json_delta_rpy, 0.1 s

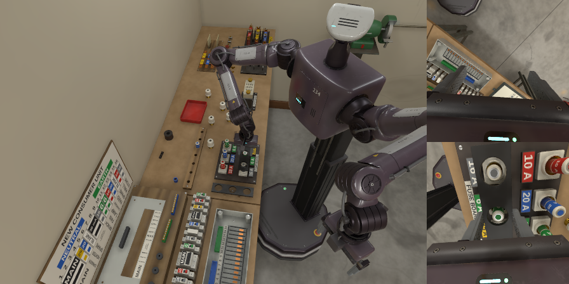R 301 -154 89, 0 0 -100, 81 -58 0, 49. L 403 482 470, 0 0 -100, 0 100 0, 110. Base. Camera 771 594 1249, -24 -59 -77, -90 43 -5

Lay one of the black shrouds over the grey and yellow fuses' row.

{"right": {"position": {"x": -0.8, "y": -0.2, "z": -11.9}, "grip": 0.36}}
